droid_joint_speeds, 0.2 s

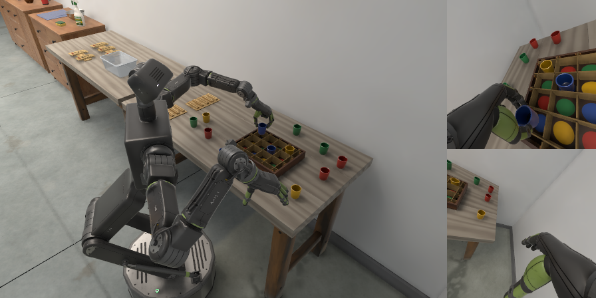R joints -15 86 60 115 91 -98 22, 349 -431 292, 0 0 -100, 100 0 0, 96, tips 15 -12 123, 21 106 124, 4 106 125, -13 107 122, -28 104 102. L joints 96 51 -96 95 74 -57 36, 575 222 113, 0 0 -100, -97 26 0, 37, tips 15 -18 124, 24 -70 126, 6 -71 125, -10 -41 58, -22 -41 52. Torso joints 337. Base. Camera 88 -1054 1012, 17 77 -62, 98 -22 0

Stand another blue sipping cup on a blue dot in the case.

[0.00, 0.00, 0.00, 0.00, 0.00, 0.00, 0.00, 0.00, 0.000, 0.000, 0.000, 0.000, 0.000, 0.000, 0.000, 0.000, 0.000, 0.000, 0.000, 0.000, 0.000, 0.000, 0.000, -0.13, 0.01, -0.03, 0.01, -0.12, 0.11, 0.05, 0.76, 0.000, 0.000, 0.000, 0.000, 0.000, 0.000, 0.000, 0.000, 0.000, 0.000, 0.000, 0.000, 0.000, 0.000, 0.000, 0.000, 0.000, 0.000, 0.00]
